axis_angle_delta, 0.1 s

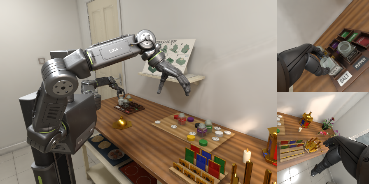R 567 -107 1299, 0 0 -100, 100 0 0, 81, tips 13 -10 103, 18 89 104, 3 90 105, -11 90 102, -24 88 86. L 44 809 959, 0 0 -100, -74 -68 0, 30, tips 13 -16 104, 20 -58 105, 6 -58 105, -9 -35 47, -18 -35 42. Base. Camera 597 -741 1491, -23 93 -29, 97 22 -5

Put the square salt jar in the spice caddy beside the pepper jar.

left position: -0.1 -0.1 -0.6; gripper: 1.5; thumb: 0.1 -1.4 -0.3; index: -0.1 0.7 -0.2; middle: -0.1 0.8 -0.3; ring: 0.0 -0.1 0.0; little: 0.0 0.0 0.0
base: 0.0 0.0 0.0
